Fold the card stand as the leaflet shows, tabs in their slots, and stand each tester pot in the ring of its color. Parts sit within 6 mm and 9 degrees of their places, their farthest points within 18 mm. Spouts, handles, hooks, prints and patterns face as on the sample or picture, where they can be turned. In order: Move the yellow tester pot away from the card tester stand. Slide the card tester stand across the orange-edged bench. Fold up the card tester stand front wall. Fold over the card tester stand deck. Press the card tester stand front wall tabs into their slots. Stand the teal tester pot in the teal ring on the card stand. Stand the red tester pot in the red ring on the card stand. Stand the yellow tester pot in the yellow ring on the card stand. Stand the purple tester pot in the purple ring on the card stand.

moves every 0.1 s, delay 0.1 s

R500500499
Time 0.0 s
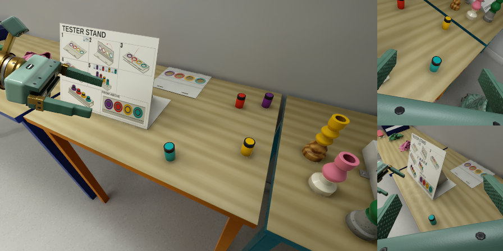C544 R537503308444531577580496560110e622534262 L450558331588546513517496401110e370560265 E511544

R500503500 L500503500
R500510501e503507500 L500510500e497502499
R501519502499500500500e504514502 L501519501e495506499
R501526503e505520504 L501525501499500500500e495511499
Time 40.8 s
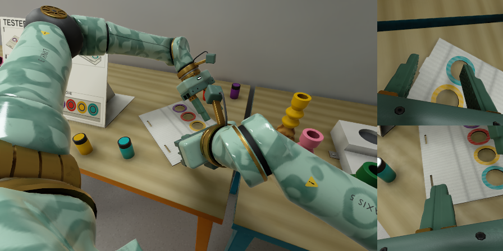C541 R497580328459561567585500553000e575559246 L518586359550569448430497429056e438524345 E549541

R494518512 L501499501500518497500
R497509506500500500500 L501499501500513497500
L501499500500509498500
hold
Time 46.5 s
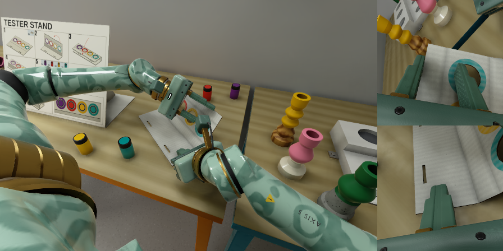C541 R495596331457559569584499554000e571570245 L513576346587536467454584471041e404547329 E549541

L505507506493500510500
L507512508491500514500
L508514508490500516500
L507515507489500517500
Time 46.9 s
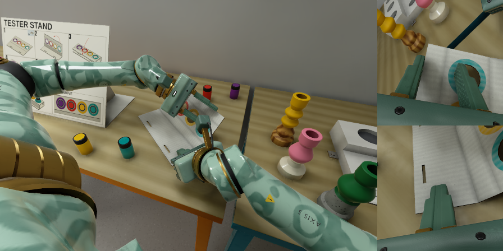C541 R495596331457559569584499554000e571570245 L515579348582545464443574463041e407544333 E549541

L507515507489500517500
L507516506490500517500
L506515506490501517500
L506514505490501516500e529488512
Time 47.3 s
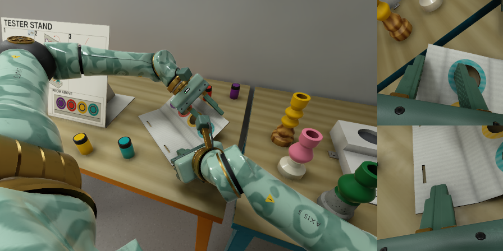C541 R495596331457559569584499554000e571570245 L519584350570557457429552453041e418536340 E549541

L505512505492501513500
L504508504495501510500
L502505503497500506515
hold
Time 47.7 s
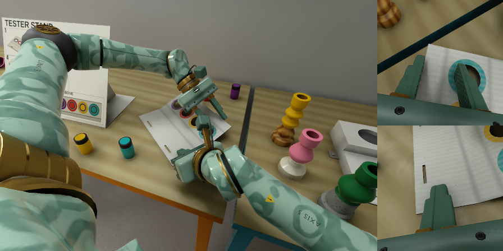C541 R495596331457559569584499554000e571570245 L521588352559563450421533449041e429532345 E549541

hold
hold
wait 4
L501501502
L501502503
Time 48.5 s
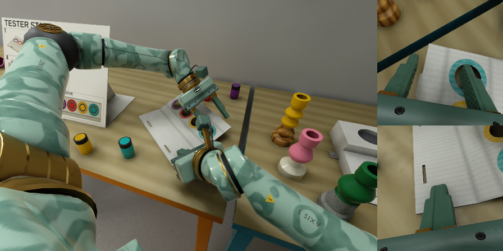C541 R495596331457559569584499554000e571570245 L521588352559563450421533449056e430531345 E549541

hold
hold
hold
R502516501 L500502501499500503500
R502517501 L500503501497500507500
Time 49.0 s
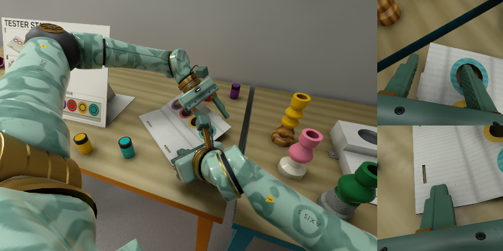C541 R495596331457559569584499554000e571570245 L521589353559563450421533449056e431531345 E549541

R502518500 L500504500495500510500
R502519500 L500506500494500513500
L501506501493500515500
L501506500492500516500
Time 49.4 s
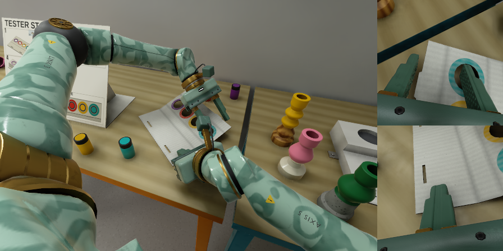C541 R495596331457558569584499554000e571570245 L521590352550567446417518447056e437529347 E549541

L499505500492500517500
L497504499492500516500
L496501498491500515500
L495498498491500514500
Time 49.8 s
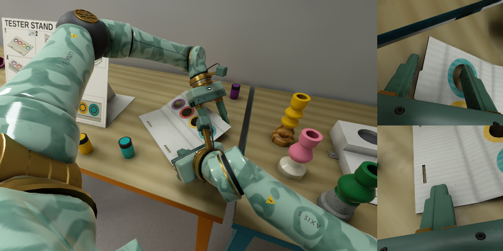C541 R495596331457558569584499554000e571570245 L521591352533570437416492446056e448526348 E549541

L494493498493500511500
L493488497496500507500
R501519501495501498500 L490483495497500504500
L488480494498500502497
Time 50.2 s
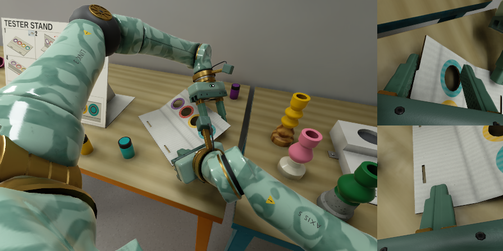C541 R495596331457558569584499554000e571570244 L518588350522568431419473447057e453523348 E549541

L485479492
L482479491501501499486
L479479490503501495500
L478481489505500491487
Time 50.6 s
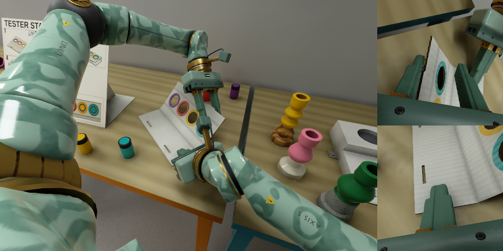C541 R495596332457558569584499554000e571571245 L513578347522568430419473448041e445519346 E549541

L481485491505500487500
L485489493504500486500
L490493496502500489500
L495496498501500492500
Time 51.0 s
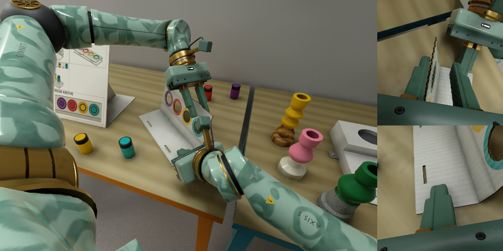C541 R495596331457558569584499554000e571571244 L506572342533569436416490446028e427522342 E549541

hold
L500500501500500499497
hold
L499501501499500500475
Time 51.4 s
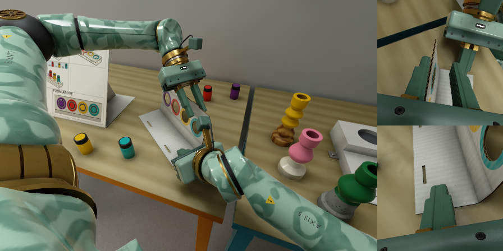C541 R495596331457558569584499554000e571571244 L505571341538567437416497446025e422525341 E549541

hold
hold
L500502502
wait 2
L499502501502500497500
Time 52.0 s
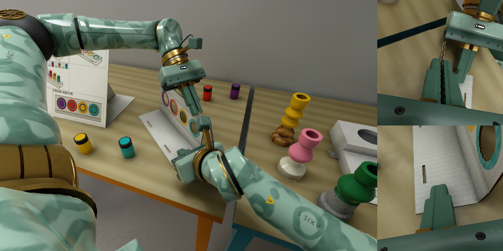C541 R495596332457558569584499554000e571571245 L505571341538567436416496446002e422525341 E549541

L497503501504500493500
L496504500507500489500
L495506500509500486500
L495507500510500484500
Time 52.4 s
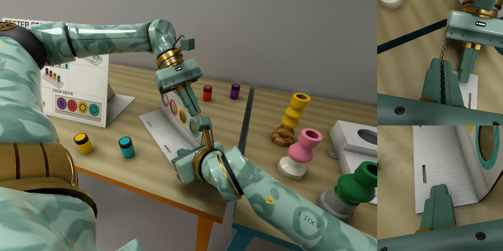C541 R495596332457558569584499554000e571571245 L504571341546567441416510446002e417530339 E549541

L495509500510500483500
L495510501510500483500
L496512501510500483500
L498515502509500483500e483535480
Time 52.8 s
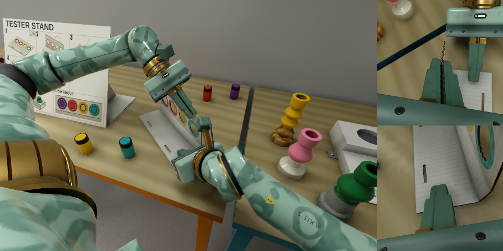C540 R495596332457558569584499554000e571571245 L502571340561563452422538450003e407545333 E549541

L500517504509501483500e487531481
L503516507509501483500e492528484
L508514510510501483500e495524487
L513514513510501482500
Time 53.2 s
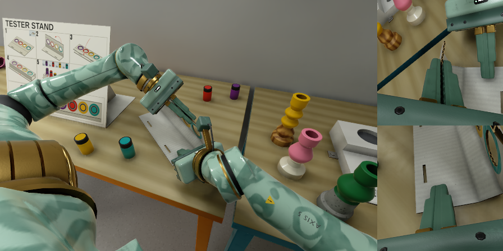C540 R495596332457558569584499554000e571571245 L503575340575553461434563458003e402559325 E549541

L517514516509500483500
L516512516507500486500
L513508514504501491500
L505502508498501501500
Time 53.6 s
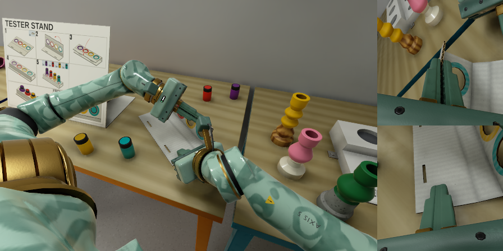C541 R495596332457558569584499554000e571571245 L510579344585541467450580468002e403566323 E549541

L498497504492501511510
L495497503490500516507
L496500503491500517509
L498504505491500517500
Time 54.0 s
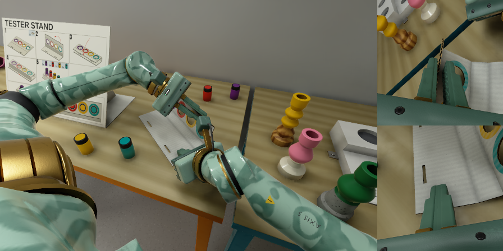C541 R495596332457558569584499554000e571571245 L510577345578550463438568461012e405558328 E549541

L499505506491499518512
L500506506492499519500
L500506505492499519513
L500506505492499518500e525457513
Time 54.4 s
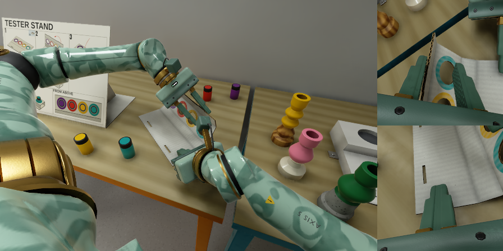C541 R495596332457558569584499554000e571571245 L509579346563564457423544453048e410540335 E549541

L500505505492498518500e528464511
L500505505492499518500
L499504505492499518500
L497504503492499517500
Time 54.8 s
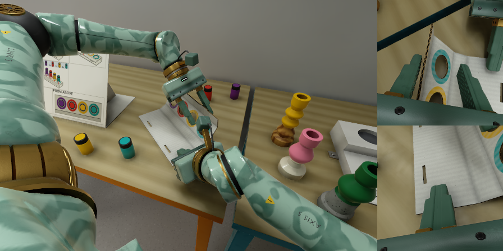C541 R495596332457558569584499554000e571571245 L509580348546573450416516448049e422523340 E549541

L493501501493499516500
L484496495
L474492488499499502500
L468492484499499498500
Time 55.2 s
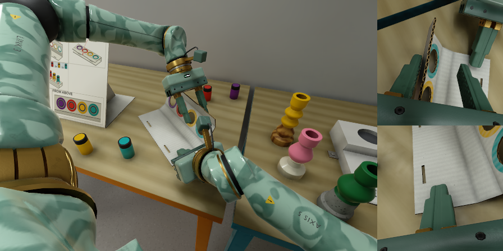C541 R495596331457558569584499554000e570570245 L503579346533576445416497446049e429516341 E549541

L469495484499500497500
R503519500 L475500486e465535486
R503518500 L480504488498501498500e479513488
R503517499 L481506489497501498500
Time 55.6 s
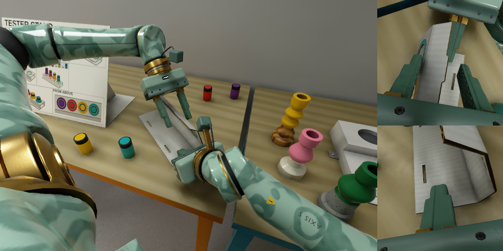C541 R495596331457558569584499554000e571571244 L493577339537575444416501445049e411529335 E549541

L479509488497501499500
R502516499 L478512488497500499500
R502515498 L481513489497500499500
R503512497 L484514492497500500500
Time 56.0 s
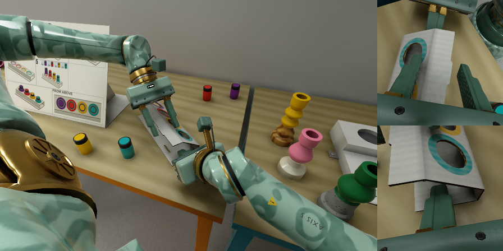C541 R495596331457558569584499554000e571570244 L484581334539571441416501446049e406521329 E549541

R505505495 L489513494
R507497491496500499540 L493512497
R508489485497500499540 L495509498
R506482481499500499540 L497507498500500500500
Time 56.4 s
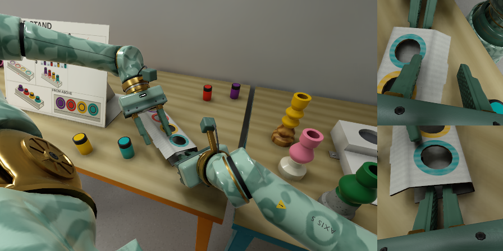C541 R498595327458561567585500553024e574569243 L480585331539569440416500446049e404518325 E549541

R501481485500500499540
R496484493500500500540
R496491497499500500532
hold
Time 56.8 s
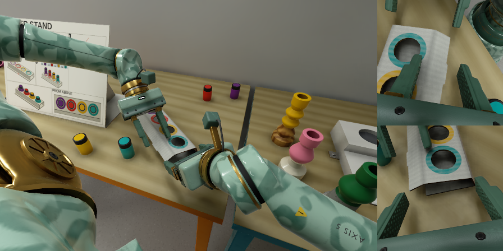C541 R498587322458561567585500553104e578565242 L480586331540569440416501446049e404518325 E549541

hold
hold
R500500502499500503500
R500499504497500506500
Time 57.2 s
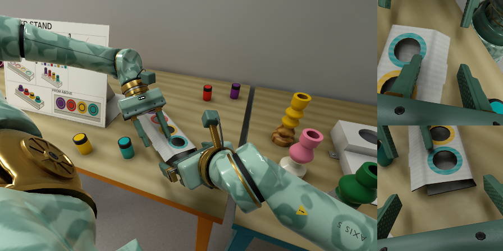C541 R497587322458562567585500553110e578564242 L480586331539569440416500446049e404518325 E549541

R501499505494500509500
R501499507493499511500
R500500509492500512500
R498500511493500511495
